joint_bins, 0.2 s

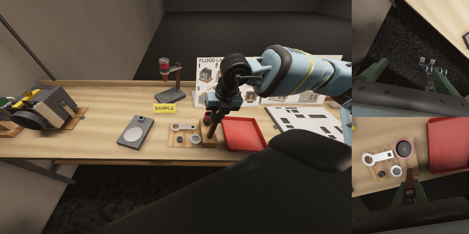R joints 119 67 -93 127 -87 91 -95, 391 -296 983, -1 -1 -100, -42 -91 1, 19. L joints 12 118 20 101 118 -92 19, 412 467 1143, 0 0 -100, 0 -100 0, 110. Torso joints 436. Base. Head -22 48. Camera 170 -30 1345, 61 -25 -75, -38 -92 0

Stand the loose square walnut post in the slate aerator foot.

138 126 138 125 142 141 128 1 128 128 128 128 128 128 128 255 128 128 128 128 128 128
